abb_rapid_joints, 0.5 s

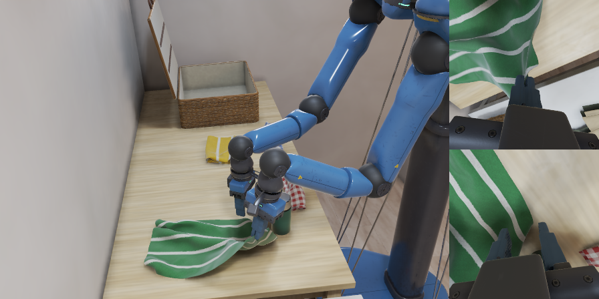R joints -33 36 59 0 -95 64, 547 93 70, -1 0 -100, -51 -86 0, 42. L joints 12 14 106 3 -109 -146, 534 300 148, 21 0 -98, -69 71 -15, 3. Torso joints 716. Base. Camera 656 1140 926, -5 -86 -52, -99 9 -6
T_ROB_R: MoveAbsJ [-33.4,35.7,58.6,0.1,-94.6,63.8], vmax, fine, tool0;
T_ROB_R: g_MoveTo 42.2;
T_ROB_L: MoveAbsJ [11.7,14.2,106.3,2.6,-108.8,-145.6], vmax, fine, tool0;
T_ROB_L: g_MoveTo 2.6;
Set_torso [716.0];
Set_base [0.0,0.0,0.0];

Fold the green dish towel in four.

T_ROB_R: MoveAbsJ [-33.9,37.3,54.6,0.0,-91.9,85.1], vmax, fine, tool0;
T_ROB_L: g_MoveTo 0.0;
Set_base [0.0,-0.1,0.0];
